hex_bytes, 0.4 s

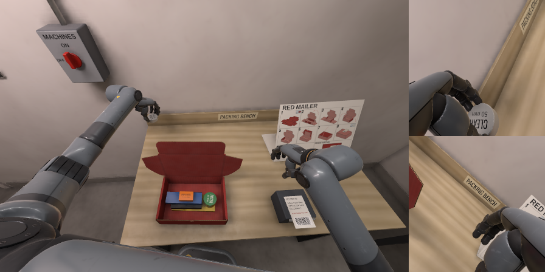R 285 517 289, 0 100 0, -12 0 99, 61, tips 16 8 124, 27 85 125, 6 85 124, -16 86 121. L -276 560 608, 0 100 1, -50 0 -87, 48, tips 17 -14 124, 26 -78 125, 6 -79 125, -15 -72 121. Base. Head 8 50. Camera 722, 0 77 64, 100 0 0

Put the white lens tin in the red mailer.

8008008008008008005B2800800800800800800800800800800800800800800800800800800A8380080080080080080080080080080080080065A8017F8800800
